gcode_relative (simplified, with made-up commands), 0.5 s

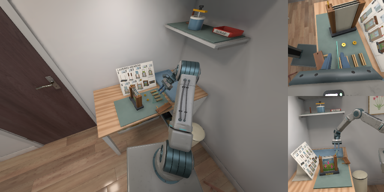R 613 -99 168, -9 61 -79, 99 15 0, 28. Camera 2 139 810, 66 -9 -74, -14 -99 0

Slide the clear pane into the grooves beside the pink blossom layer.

G91 G1 X-0.6 Y-0.3 Z5.4 A0.0 B0.0 C0.0 S0.0
